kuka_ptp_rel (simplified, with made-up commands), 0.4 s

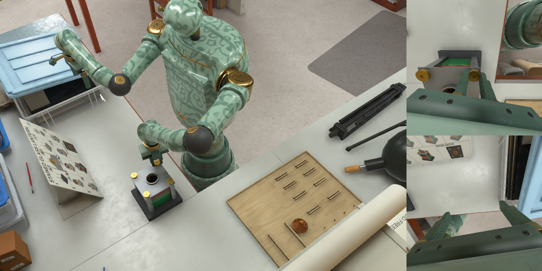R joints 81 -23 63 109 33 152 35, 408 -399 1122, 0 0 -100, 0 -100 0, 110. L joints 104 25 -122 115 -113 71 -41, 374 102 957, -1 0 -100, -94 34 1, 24. Torso joints 393. Base. Camera 755 878 2142, -41 -49 -77, -75 66 -2

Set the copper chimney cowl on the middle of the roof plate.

R: PTP_REL {A1 0.02, A2 -0.01, A3 0.02, A4 0.07, A5 -0.01, A6 -0.03, A7 -0.05}
L: PTP_REL {A1 0.14, A2 0.18, A3 -0.01, A4 0.30, A5 -0.04, A6 0.05, A7 0.14}
L: GRIP(40.1)
